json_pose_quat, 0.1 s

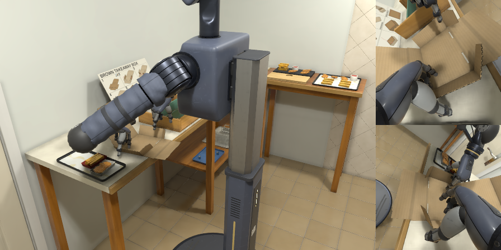R 349 -102 949, 2 -5 -100, 29 96 -5, 57, tips 15 -2 124, 15 97 125, 6 43 74, -10 40 66, -21 39 60. L 430 92 883, -3 14 -99, -24 96 15, 57, tips 15 3 125, 15 -95 126, 6 -43 75, -10 -40 66, -21 -39 59. Base. Camera -468 1006 1591, 47 -77 -43, -86 -51 -2
{"right": {"position": [0.349, -0.102, 0.949], "rotation": [0.013, 0.147, 0.989, -0.026], "gripper": 0.057, "thumb": [0.015, -0.002, 0.124], "index": [0.015, 0.097, 0.125], "middle": [0.006, 0.043, 0.074], "ring": [-0.010, 0.040, 0.066], "little": [-0.021, 0.039, 0.060]}, "left": {"position": [0.430, 0.092, 0.883], "rotation": [0.006, 0.123, -0.990, -0.074], "gripper": 0.057, "thumb": [0.015, 0.003, 0.125], "index": [0.015, -0.095, 0.126], "middle": [0.006, -0.043, 0.075], "ring": [-0.010, -0.040, 0.066], "little": [-0.021, -0.039, 0.059]}, "base": [0.000, 0.000, 0.000]}

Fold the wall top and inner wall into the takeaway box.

{"right": {"position": [0.291, -0.113, 0.950], "rotation": [0.032, 0.157, 0.986, 0.047], "gripper": 0.058, "thumb": [0.015, -0.002, 0.125], "index": [0.016, 0.097, 0.125]}, "left": {"position": [0.429, 0.094, 0.877], "rotation": [0.009, 0.122, -0.989, -0.087], "gripper": 0.055, "index": [0.015, -0.090, 0.127], "little": [-0.020, -0.039, 0.059]}}
